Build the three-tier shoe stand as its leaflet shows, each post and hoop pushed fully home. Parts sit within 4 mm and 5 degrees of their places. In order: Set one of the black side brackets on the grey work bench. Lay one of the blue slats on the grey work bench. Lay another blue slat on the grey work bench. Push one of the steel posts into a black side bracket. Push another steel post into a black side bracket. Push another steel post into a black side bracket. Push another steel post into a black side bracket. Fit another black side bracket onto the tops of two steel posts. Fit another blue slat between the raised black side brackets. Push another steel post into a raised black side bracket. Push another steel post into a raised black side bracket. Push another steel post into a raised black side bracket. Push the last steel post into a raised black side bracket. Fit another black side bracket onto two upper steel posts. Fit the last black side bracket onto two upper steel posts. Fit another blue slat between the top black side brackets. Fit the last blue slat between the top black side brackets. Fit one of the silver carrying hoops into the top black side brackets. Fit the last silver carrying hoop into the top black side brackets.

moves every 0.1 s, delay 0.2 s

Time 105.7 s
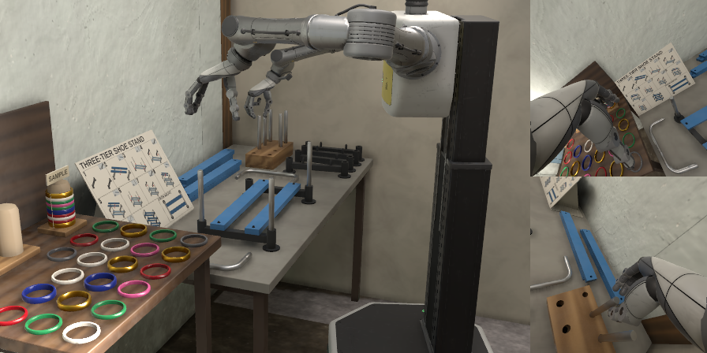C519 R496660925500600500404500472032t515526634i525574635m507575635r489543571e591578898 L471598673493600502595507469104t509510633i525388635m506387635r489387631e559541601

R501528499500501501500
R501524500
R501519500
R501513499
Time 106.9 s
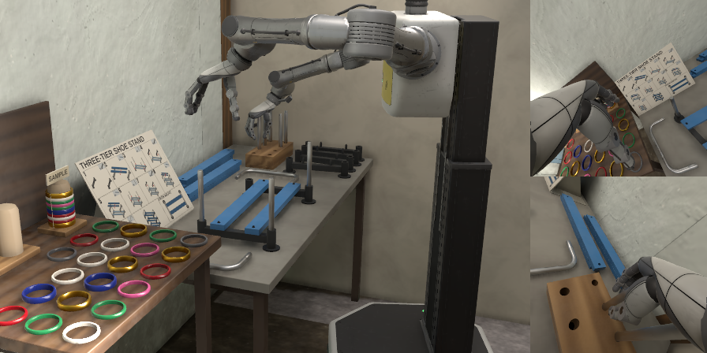C519 R496678925500600500404500472025t515530634i525571635m507571635r489543571e588590894 L471598673493600502595507469104t509510633i525388635m506387635r489387631e559541601

Ri500496500m500495500
Rt501503500i500496500m500495500
Rt501503500i500496500m500495500
Rt501504500i500496500m500495500
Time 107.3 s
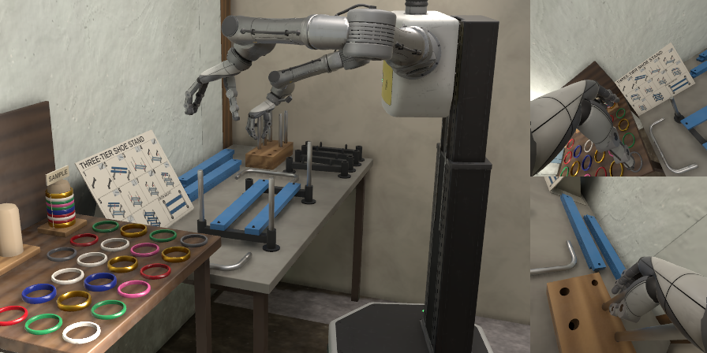C519 R496678925500600500404500472015t516534634i525566635m507564635r489543571e588590894 L471598673493600502595507469104t509510633i525388635m506387635r489387631e559541601

Rt500499500i500495500m500495500
Ri500495500m500500499
Ri500495500
Ri500495500
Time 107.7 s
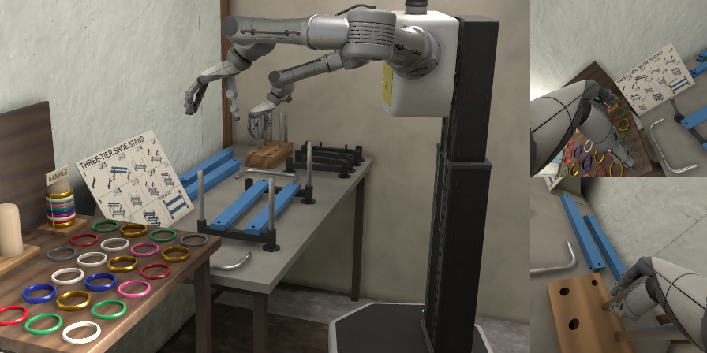C519 R496678925500600500404500472012t516533634i525561635m507561636r489543571e588590894 L471598673493600502595507469104t509510633i525388635m506387635r489387631e559541601

Rt500502500i500499500m500499500
Rt501508498i499498498m500497499r500500499
Rt501510498m500496499r500500497
R501497499t501509498i499497499
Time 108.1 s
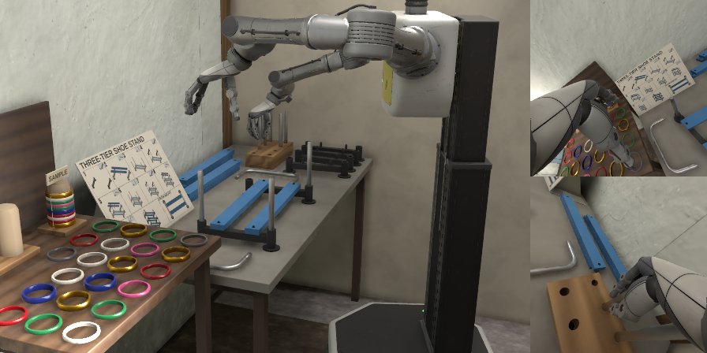C519 R496678925500600500404500472010t516534634i525558635m507562635r489543571e588590894 L471598673493600502595507469104t509510633i525388635m506387635r489387631e559541601

R501490499t501509498i499496499m500495498r500500497e500492502
R501482500t500510497i499494498m499494497r500500497e501486504
R501476499t500510497i499495498r500500497
R501474499t500510497r500500497
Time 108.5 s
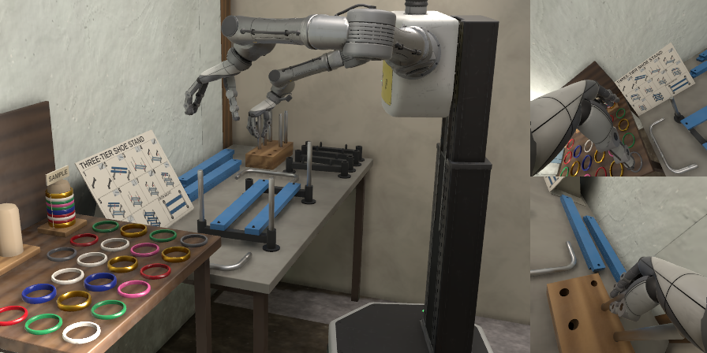C519 R496674925500600500404500472008t516536634i525558635m507561635r489543566e588587895 L471598673493600502595507469104t509510633i525388635m506387635r489387631e559541601

R501476499t500510497r500501497
R501480499t500511497r500501497
R501487499t500511496m500494497r500501497
Rt500511496i499495498r500501498
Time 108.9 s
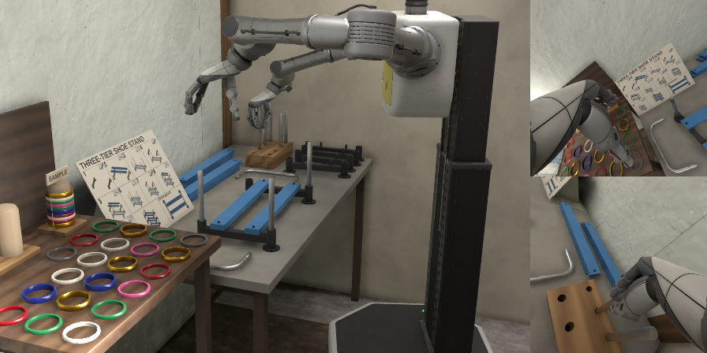C519 R496665925500600500404500472008t516536634i525558635m506561635r489544563e591580897 L471598673493600502595507469104t509510633i525388635m506387635r489387631e559541601

Rt500511496
Rt500512496r500502499
R501497498500499500500t500512496m500493497
R500489492500497500500t500513496
R499481483500494500500t500513496
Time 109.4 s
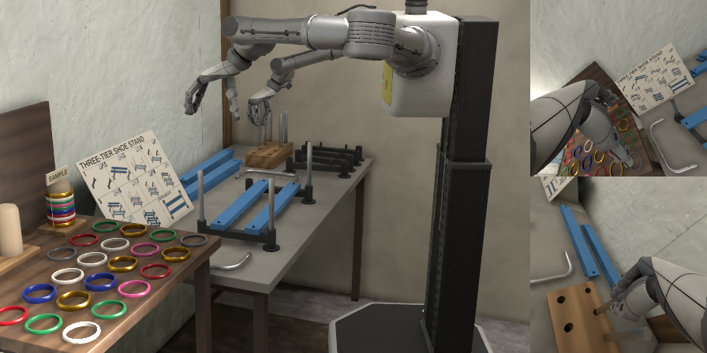C519 R496664924500600500404500471007t516536634i525558635m506561635r489547560e591580898 L471598673493600502595507469104t509510633i525388635m506387635r489387631e559541601

R499479468500489501500t500513496i499495498
R498483455500485501500t500513496
R497488450500482500500t500514496m500492497e497493501
R496492450499481500500t500514496
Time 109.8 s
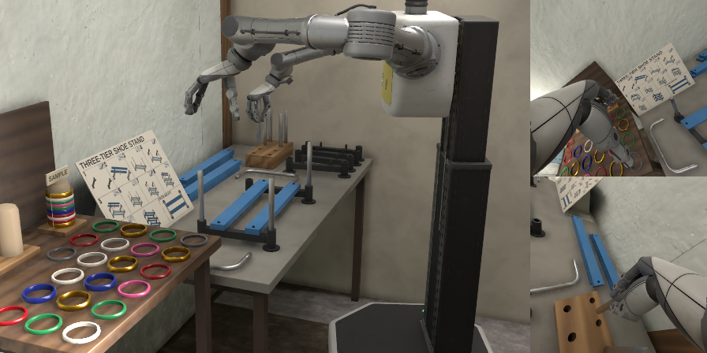C519 R495657910499600500411499455007t516536634i525557635m507561635r489547560e594574899 L471598673493600502595507469104t509510633i525388635m506387635r489387631e559541601

R496495452499481500500t500514496
R496497455499481500500t500514495m499492496
R497498457499480500500t500514495
R498498458499480500500t499514495
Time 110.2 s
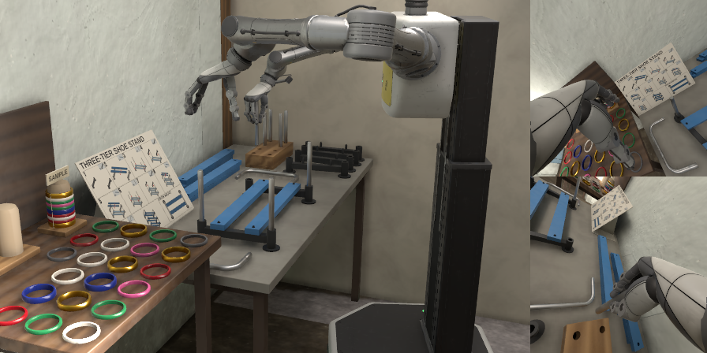C519 R493655892499600500424499434007t516536634i526557635m507561635r489547560e592574899 L471598673493600502595507469104t509510633i525388635m506387635r489387631e559542601

R497498459500480500500t499514495e484510495
R497498460500481500500t499514496e483507495
R498498460500481500500t499514496
R498498461500481500500t499514496
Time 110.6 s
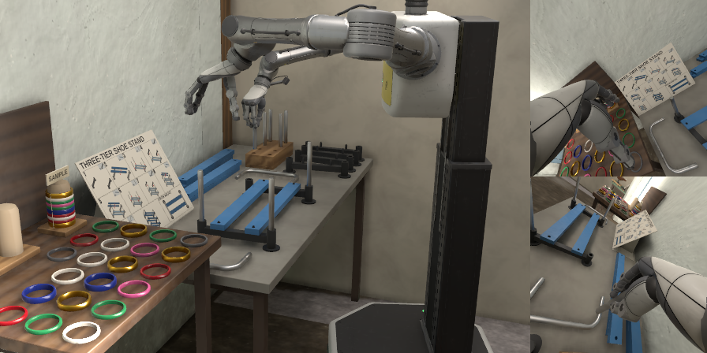C519 R492655875499600500447499415007t516536634i526557635m507561635r489547560e586578897 L471598673493600502595507469104t509510633i525388635m506387635r489387631e559541601

R498498461499481500500t499514495
R498498460499481500500t499514495
R499498459500481500500t499514495
R499498458500481500500t499514495
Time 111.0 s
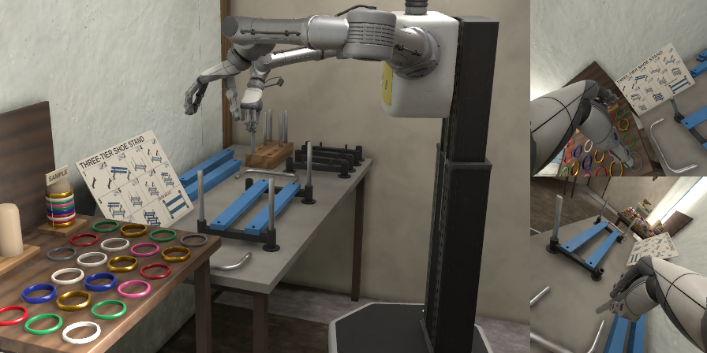C519 R491655856499600499476499403007t516536634i526557635m507561635r489547560e579583894 L471598673493600502595507469104t509510633i525388635m506387635r489387631e559541601

R498497456500481501500t499514495
R498498454500481500500t499514496
R499501453500481500500t499514496e470511483
R499504452500482500500t499514496
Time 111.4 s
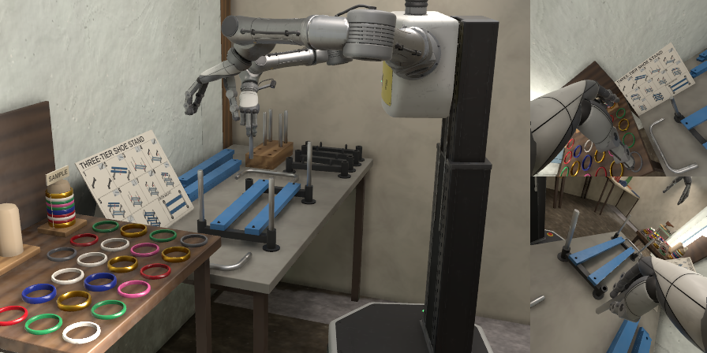C519 R490655837499600499505499400007t516536634i526557635m507561635r489547560e569588889 L471598673493600502595507469104t509510633i525388635m506387635r489387631e559541601

R499510458500485500500t499514495
R500516468500489500500t499514495
R501518481499493500500t498514495
R501516491499495501500t498514495
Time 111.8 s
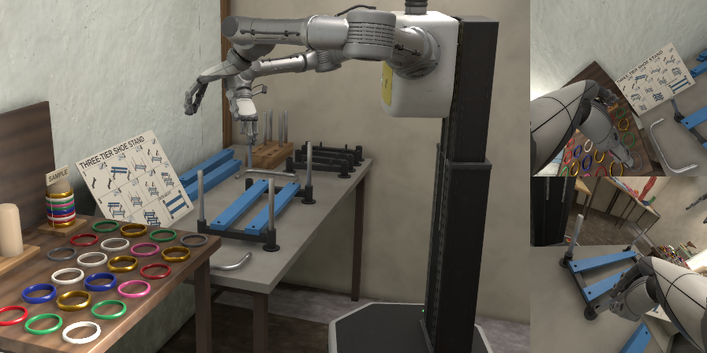C519 R490659822499600499524500403007t516536634i526557635m507561635r489547560e559594881 L471598672493600502595507469104t509510633i525388635m506387635r489387631e559541601

R501510497t498514496
Rt498514496
R501500500t498514496
Rt498514495
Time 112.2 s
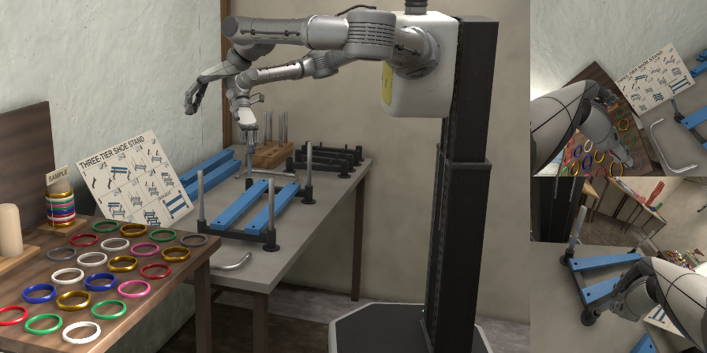C519 R489664819498600499528499404007t516536634i526557635m507561635r489547560e557597879 L471598673493600502595507469104t509510633i525388635m506387635r489387631e559541601

Rt498514495
Rt498514495
Rt498514496
Rt498514496
R501499501t498514496
Rt498514496
R501499501t498514495
Rt498514495
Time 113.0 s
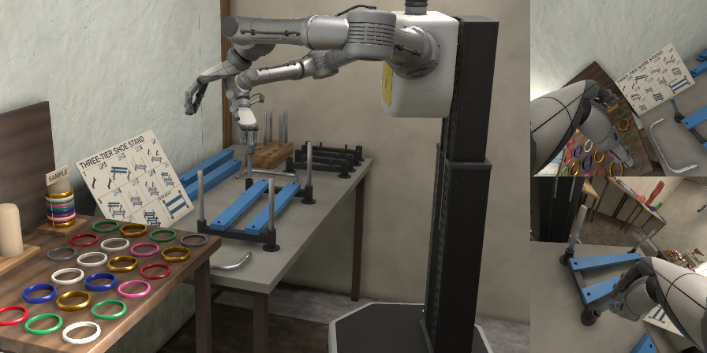C519 R489664819498600499528499404007t516536634i526557635m507561635r489547560e557597879 L471598673493600502595507469104t509510633i525388635m506387635r489387631e559541601

Rt497514495
Rt497514496m500491496
R501501500t497514496
R500504500t497514496
R500506501t497514495i499496499
R500505500t497514495
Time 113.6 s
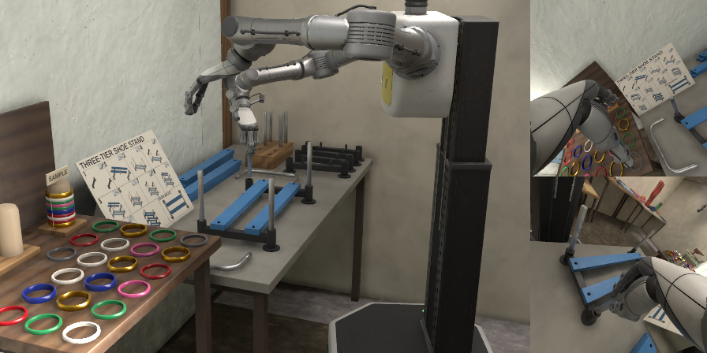C519 R489665820498600499528499404007t516536634i526557635m507561635r489547560e557598879 L471598673493600502595507469104t509510633i525388635m506387635r489387631e559541601

R501504500t497512496i499497499m499492496
R501503500t497509497i499498499m499493497
R501502500t497509497
Rt497509497
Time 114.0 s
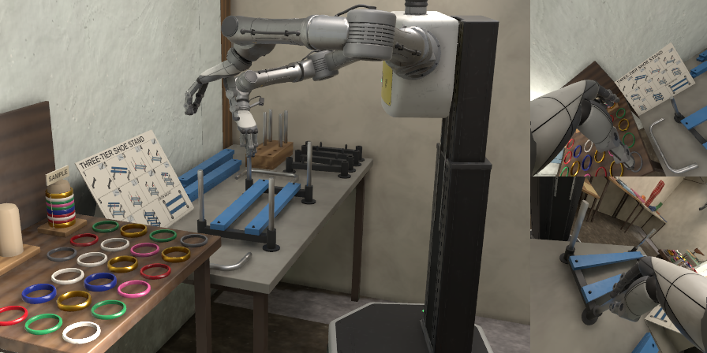C519 R489667820498600498528499404008t516536634i525558635m507561635r489547560e557599878 L471598673493600502595507469104t509510633i525388635m506387635r489387631e559541601

Rt497509497
Rt496509497
R501499501t496510497
R501501501t496510497
R501505500t496510497
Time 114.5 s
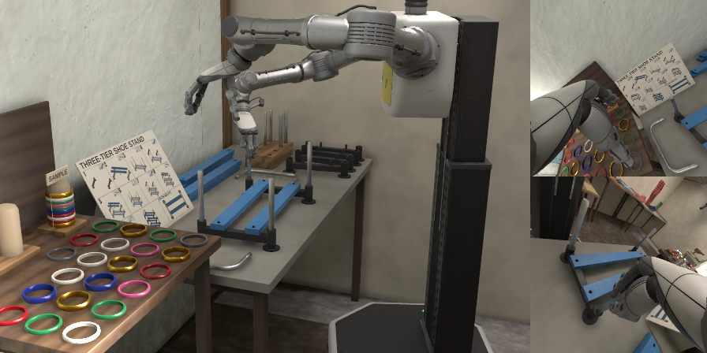C519 R489668820498600499528499404008t516536634i525558635m507561635r489547560e557599878 L471598673493600502595507469104t509510633i525388635m506387635r489387631e559541601

R501508500t496510497
R501509500t496510497
R501509500t496510497
R501509500t496510497
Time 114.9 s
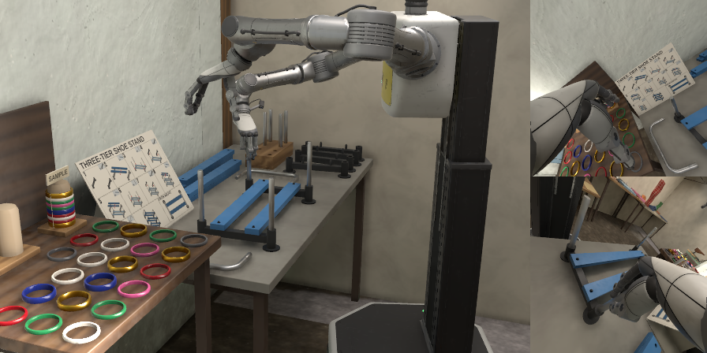C519 R489671820498600499528499404008t516536634i525558635m507561635r489547560e557601877 L471598673493600502595507469104t509510633i525388635m506387635r489387631e559541601

R502506500t496510497
Rt496510497
R501501500t496510497
Rt496512496m500492496
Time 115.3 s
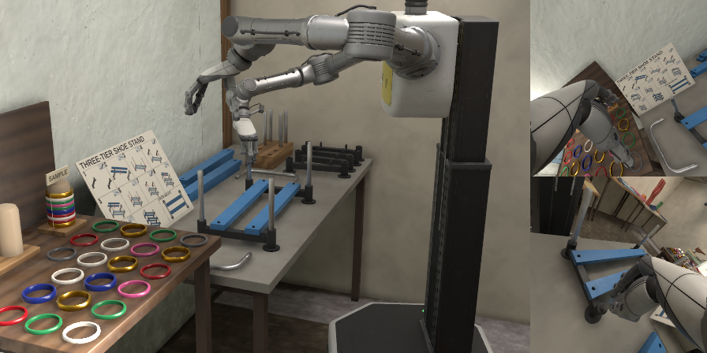C519 R489674820498600498528499404008t516536634i525558635m507561635r489547560e557602876 L471598672493600502595507469104t509510633i525388635m506387635r489387631e559541601

Rt496514496i499497499
Rt498507498i500498499m500496498
Rt500499500i501500500m499500500
Ri500501500m499500500
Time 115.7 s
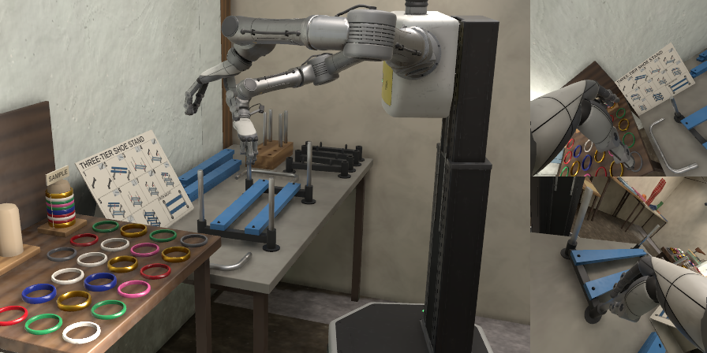C519 R489674819498600499528499404009t516535634i526558635m507561635r489547560e557602876 L471598673493600502595507469104t509510633i525388635m506387635r489387631e559541601

Rt500499500m500501500
Rt500499500i499502500m500501500
Rt500499500m500502500
Rt499495500i500506500m500506500
Rt499492500i500514500m500511500r500498505
Rt499494500i500512500m500509500r500497507
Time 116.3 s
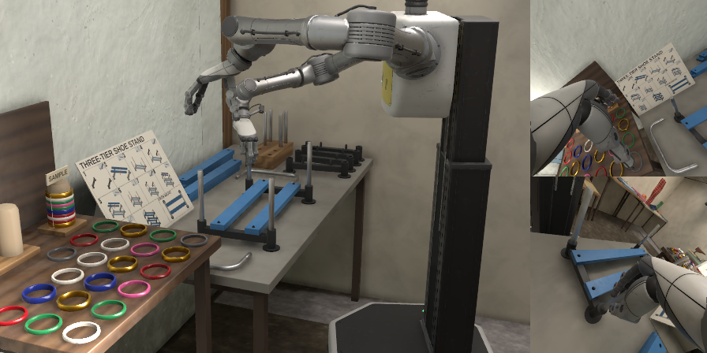C519 R489674820498600499528499404013t516533634i525560635m507563635r489547560e557602876 L471598673493600502595507469104t509510633i525388635m506387635r489387631e559541601

Rt500498500r500497507
Rr500499506
Rt500501500
Rt500501500
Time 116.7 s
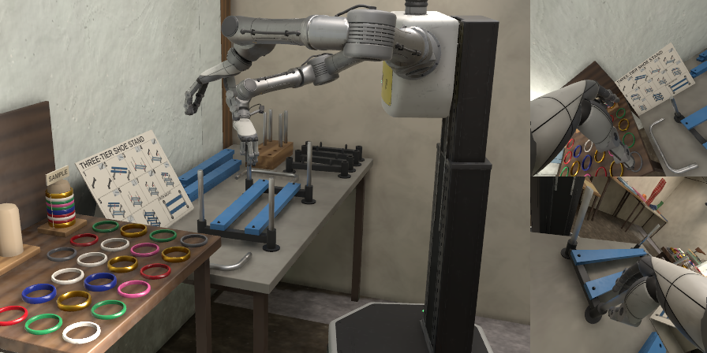C519 R489674820498600499528499404030t515527634i525573635m507573635r489543569e557602876 L471598673493600502595507469104t509510633i525388635m506387635r489387631e559541601

Rr500500501
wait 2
R501488500
R501475500
R501468500e497483506
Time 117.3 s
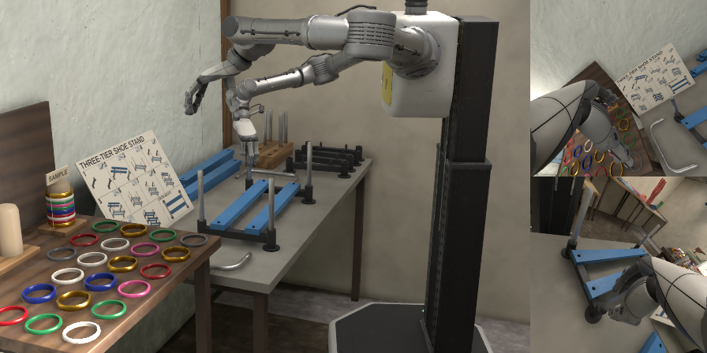C519 R489674820498600499528499404030t515528634i525573635m507573635r489543571e557601877 L471598673493600502595507469104t509510633i525388635m506387635r489387631e559541601

R502467500t500497500i501503500m500503500e496482506
R501467500t499495500i501506500m500505500
R501467500
R501467501
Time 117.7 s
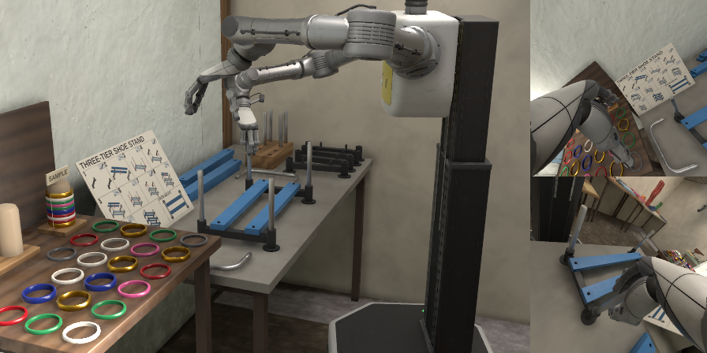C519 R489660820498600499528499404033t515526634i526575635m507575635r489543571e557594880 L471598673493600502595507469104t509510633i525388635m506387635r489387631e559541601

R503469503
R513484512
R524501522
R531514528500502499500
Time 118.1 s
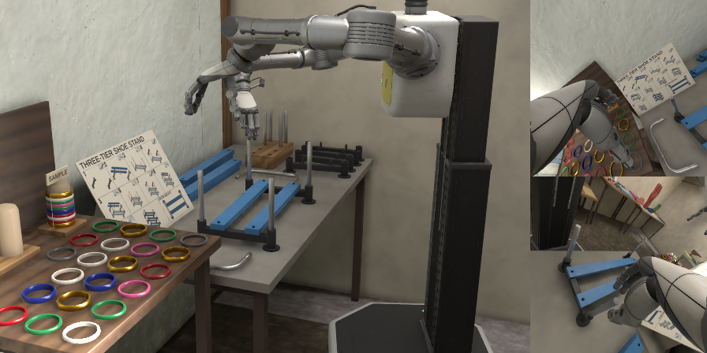C519 R491647822498600499528500404040t514523634i526579635m507578635r489543571e559588884 L471598672493600502595507469104t509510633i525388635m506387635r489387631e559541601

R533520530500505499500
R533523531500507500500
R533524531500508500500e536492515
R535523532500509499500e536489514
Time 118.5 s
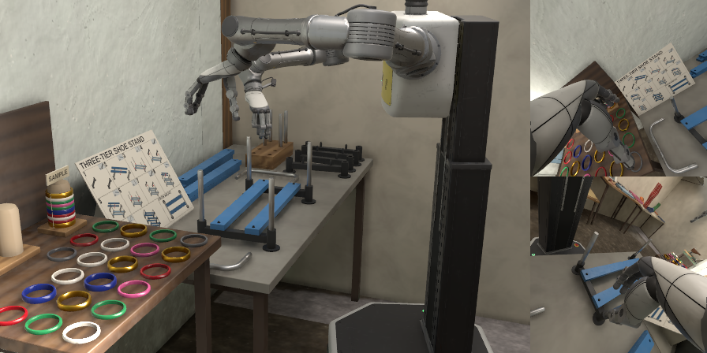C519 R503654833498600499523499403040t514523634i526579635m507578635r489543571e575586892 L471598673493600502595507469104t509510633i525388635m506387635r489387631e559541601

R535522533500510499500e535488512
R535521533500510500500
R535519533500511500500
R536518533500511499500
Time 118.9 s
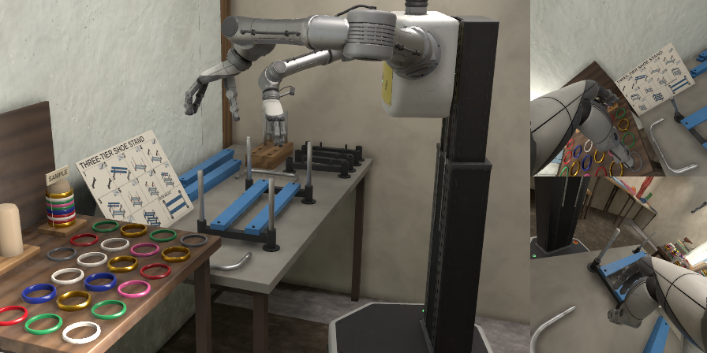C519 R519665848499600499508499400040t514523634i526579635m507578635r489543571e591580897 L471598673493600502595507469104t509510633i525388635m506387635r489387631e559541601

R537517533501511499500
R536516534501511500500
R537514534500510500500
R536514533500509500500
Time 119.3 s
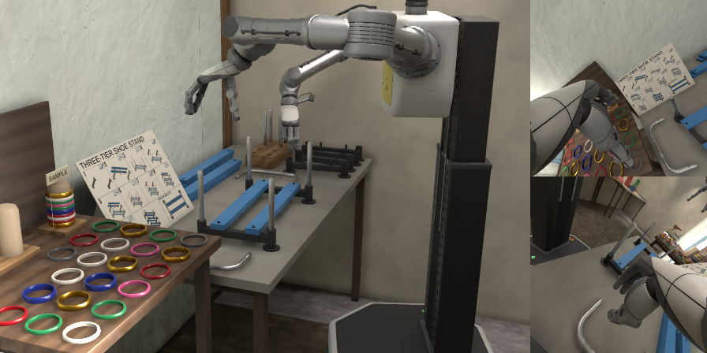C519 R532672861499600500493500400040t514523634i526579635m507578635r489543571e604573900 L471598673493600502595507469104t509510633i525388635m506387635r489387631e558541601

R534514532500508499500
R529513528500506499500
R524513522501504500500e507496500
R517512515501503500500
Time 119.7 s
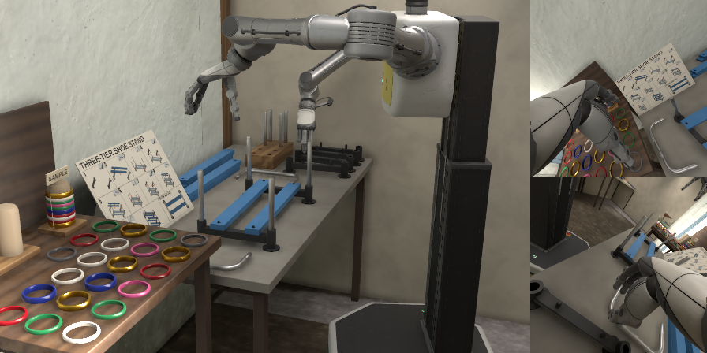C519 R547678875500600499479499402040t514523634i526579635m507578635r489543571e612568900 L471598673493600502595507469104t509510633i525388635m506387635r489387631e558541601

R511510509
R506507504500501499500
R503503502
hold
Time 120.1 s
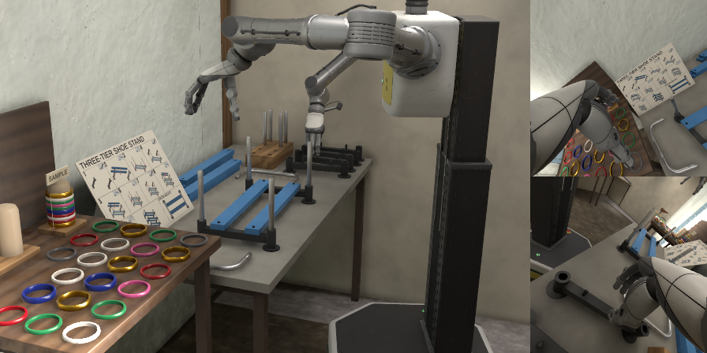C519 R553683881500600500476500403040t514523634i526579635m507578635r489543571e614569900 L471598673493600502595507469104t509510633i525388635m506387635r489387631e558541601

hold
hold
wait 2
R500499498
hold
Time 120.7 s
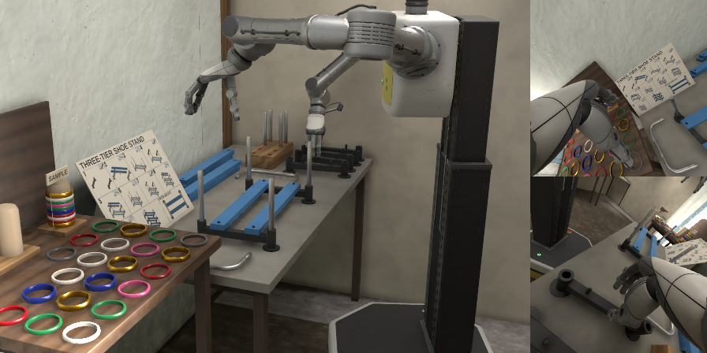C519 R553684882500600500475500403040t514523634i526579635m507578635r489543571e614569900 L471598673493600502595507469104t509510633i525388635m506387635r489387631e558541601

hold
hold
R501509500
R501519499
